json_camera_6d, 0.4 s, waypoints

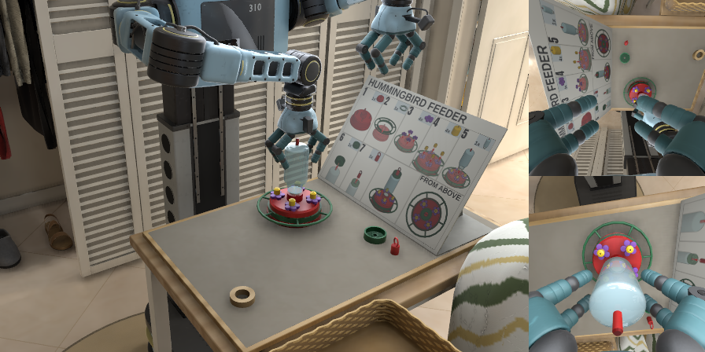R 73 -33 1272, -1 88 47, 90 -20 40, 58, tips 19 -37 119, 19 37 120, -19 37 120, -19 -37 120. L 254 -216 1137, -2 88 47, -83 25 -50, 45, tips 19 31 115, 19 -31 115, -19 -31 115, -19 31 115. Base. Camera 711, 1 -89 -46
{"right": {"position": [0.073, -0.033, 1.272], "rotation": [-0.445, -0.424, 0.789, 0.895, -0.197, 0.400], "gripper": 0.058, "thumb": [0.019, -0.037, 0.119], "index": [0.019, 0.037, 0.120], "middle": [-0.019, 0.037, 0.120], "ring": [-0.019, -0.037, 0.120]}, "left": {"position": [0.254, -0.216, 1.137], "rotation": [0.554, 0.395, -0.733, -0.832, 0.247, -0.497], "gripper": 0.045, "thumb": [0.019, 0.031, 0.115], "index": [0.019, -0.031, 0.115], "middle": [-0.019, -0.031, 0.115], "ring": [-0.019, 0.031, 0.115]}, "base": [0.000, 0.000, 0.000]}

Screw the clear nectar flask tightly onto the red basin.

{"right": {"position": [0.073, -0.033, 1.272], "rotation": [-0.452, -0.422, 0.786, 0.892, -0.199, 0.406], "gripper": 0.037, "thumb": [0.019, -0.025, 0.109], "index": [0.019, 0.025, 0.110], "middle": [-0.019, 0.025, 0.110], "ring": [-0.019, -0.025, 0.110]}, "left": {"position": [0.253, -0.216, 1.137], "rotation": [0.554, 0.394, -0.733, -0.832, 0.248, -0.496], "gripper": 0.046, "thumb": [0.018, 0.031, 0.115], "index": [0.019, -0.031, 0.115], "middle": [-0.019, -0.031, 0.115], "ring": [-0.019, 0.031, 0.115]}, "base": [0.000, 0.000, 0.000]}
